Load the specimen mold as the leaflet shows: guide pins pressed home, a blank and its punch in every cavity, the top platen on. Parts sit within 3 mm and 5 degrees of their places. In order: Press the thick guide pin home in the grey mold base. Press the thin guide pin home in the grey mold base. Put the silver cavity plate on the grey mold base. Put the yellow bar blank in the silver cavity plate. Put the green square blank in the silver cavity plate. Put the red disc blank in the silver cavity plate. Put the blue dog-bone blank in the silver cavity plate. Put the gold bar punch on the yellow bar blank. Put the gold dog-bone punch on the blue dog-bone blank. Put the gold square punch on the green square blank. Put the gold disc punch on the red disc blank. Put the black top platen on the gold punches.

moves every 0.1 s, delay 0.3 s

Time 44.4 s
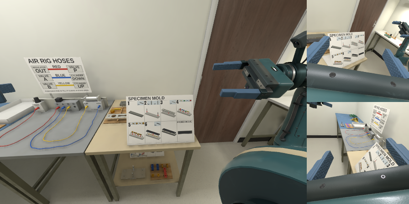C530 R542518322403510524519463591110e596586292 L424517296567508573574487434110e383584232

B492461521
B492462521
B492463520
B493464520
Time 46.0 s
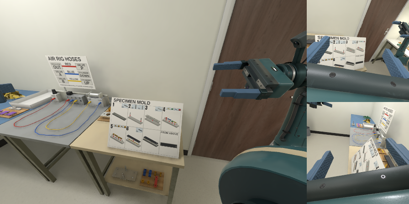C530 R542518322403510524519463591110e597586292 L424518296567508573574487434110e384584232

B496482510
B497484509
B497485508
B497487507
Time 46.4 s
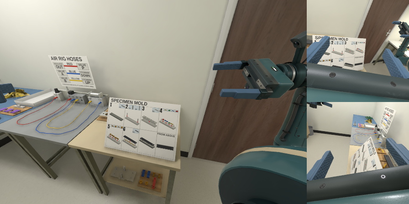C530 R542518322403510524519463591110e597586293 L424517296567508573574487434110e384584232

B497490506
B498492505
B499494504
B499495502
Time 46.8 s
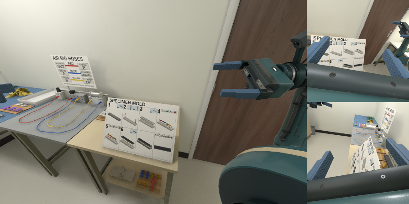C530 R542518322403510524519463591110e597586293 L424518296567508573574487434110e385584232

hold
B500499501
B499499503
B497496506
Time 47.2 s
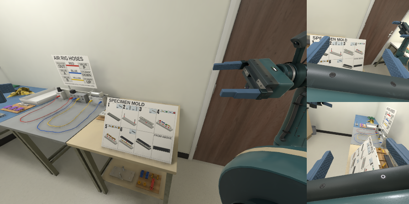C530 R542518322403510524519463591110e598586293 L424518296567508573574487434110e385584232

B496494509
B495492512
B493491515
B492489519
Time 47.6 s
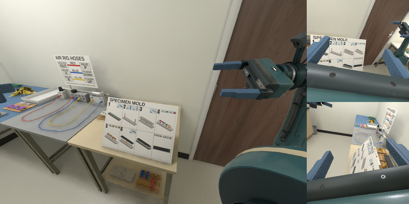C530 R542518322403510524519463591110e598586293 L424518296567508573574487434110e385584232

B490486522
B489484525
B488483528
B487481531
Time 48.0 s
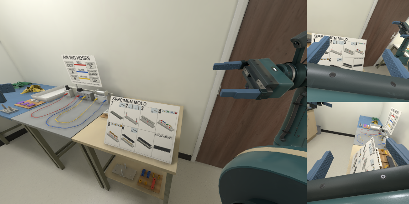C530 R542518322403510524519463591110e598586292 L424518296567508573574487434110e385584233

B485479534
B484478536
B483476539
B482474542
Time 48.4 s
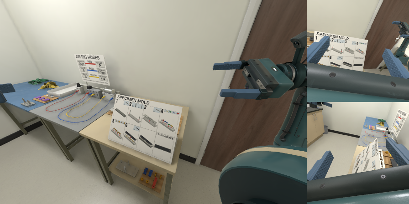C530 R542518322403510524519463591110e598586292 L424518296567508573574487434110e384584233

B481472544
B480471547
B479469549
B479468552
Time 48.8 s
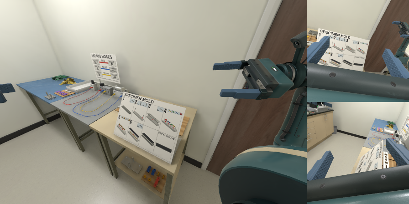C530 R542518322403510524519463591110e597586292 L424518296567508573574487434110e384584234

B478467554
B477465555
B476464556
B475463558
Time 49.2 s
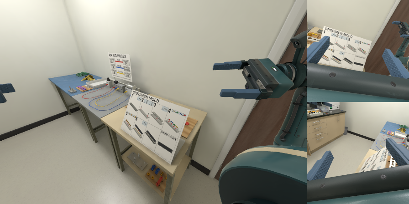C530 R542518322403510524519463591110e597586291 L424518296567508574574487434110e383584235

B475463561
B475462562
B474461562
B473460563
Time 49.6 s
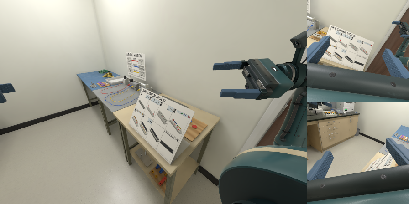C530 R542518322403510524519463591110e597586291 L424518296567508574574487434110e383584235

B473459564
B473459566
B473458566
B473458566
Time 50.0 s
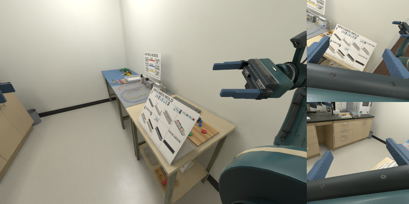C530 R542518322403510524519463591110e597586291 L424517296567508574574487434110e383584235

B473459565
B473460565
B473459565
B474459565
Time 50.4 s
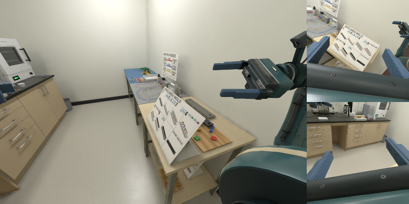C530 R542518322403510524519463591110e597586291 L424517296567508574574487434110e383584235

B473459565
B473460565
B474460563
B474460563
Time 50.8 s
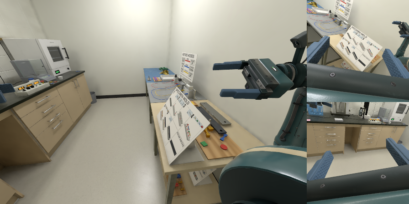C530 R542518322403510524519463591110e597586291 L424518296567508574574487434110e383584235

B474462561
B475462561
B476463559
B476464557
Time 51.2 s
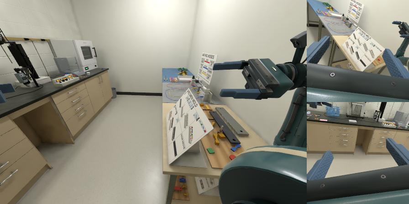C530 R542518322403510524519463591110e597586291 L424518296567508574574487434110e383584235

B476466555
B477467553
B478468552
B479469550
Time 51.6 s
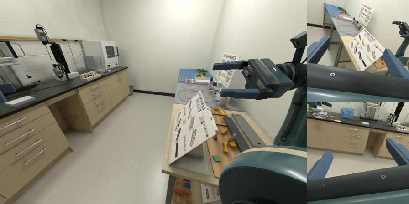C530 R542518322403510524519463591110e597586291 L424518296567508574574487434110e383584234

B480470547
B481472544
B482474542
B484476540
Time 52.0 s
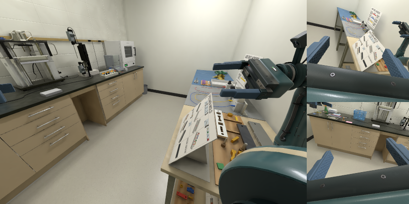C530 R542518322403510524519463591110e597586292 L424518296567508574574487434110e383584234

B485477537
B485479534
B486481531
B488483528
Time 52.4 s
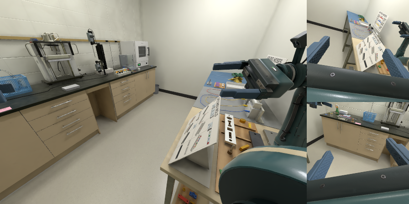C530 R542518322403510524519463591110e597586292 L424518296567508574574487434110e384584234

B489485525
B490487522
B492488519
B493490515
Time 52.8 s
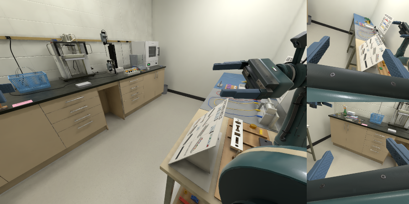C530 R542518322403510524519463591110e597586292 L424518296567508574574487434110e384584233

B494492513
B496495509
B498497506
hold
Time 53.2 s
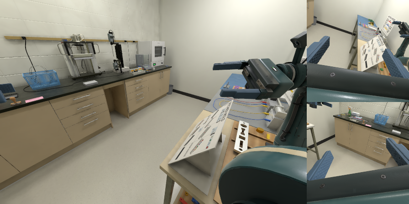C530 R542518322403510524519463591110e598586293 L424518296567508574574487434110e385584232

hold
hold
R505496499497500504460
R511492499494499508460
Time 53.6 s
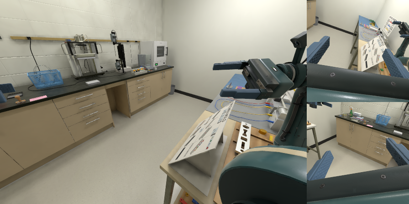C530 R542518322403510524519463591110e598586293 L424518296567508573574487434110e385584232

R518488500490498513460
R524485502486498517460
R532483505482499519460
R538483508480500520460
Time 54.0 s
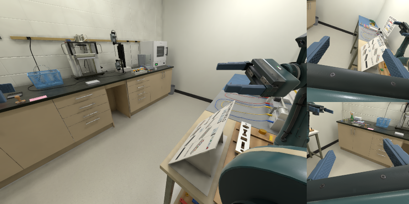C530 R545515322403504522520471593095e597587293 L424518296567508573574487434110e385584232

R541486513480501520460
R544490518479502520468
R546497523477503518500
R549503528476504516500
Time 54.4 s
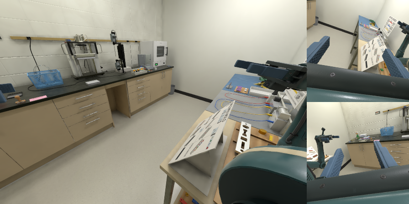C530 R560508325405481524523505597059e596589292 L424518296567508573574487434110e385584232

R549511532476506513500
R548520535475509510500
R545530536475511507500
R542538536475513503500
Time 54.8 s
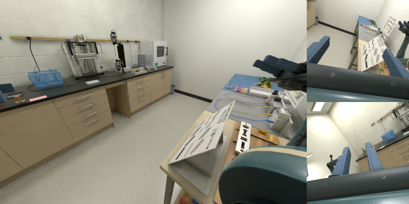C530 R581507336413468538522544587031e598589288 L424518296567508573574487434110e385584232

R538545533476514498500
R536551529476515494500
R533556523478516491500
R531558516479517489500
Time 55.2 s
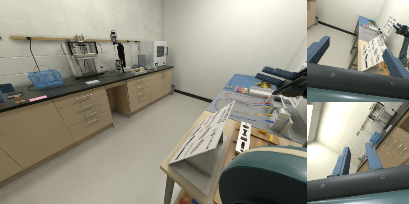C530 R601521352424480562530574560031e603587283 L424518296567508573574487434110e385584232

R530559507479518486500
R528558498481517484500
R526557488482515482500
R522555478482513480500
